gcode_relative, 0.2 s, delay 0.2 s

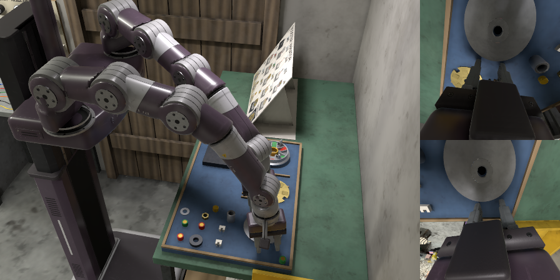R 592 -234 891, 10 3 -99, 96 27 10, 40. L 553 -96 892, 10 3 -99, -96 -26 -10, 40. Base. Camera 606 -933 1849, -18 74 -65, 98 22 -2

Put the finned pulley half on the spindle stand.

T1 G91 G1 X-1.3 Y4.3 Z-0.8
T2 G91 G1 X0.2 Y-3.6 Z-0.1
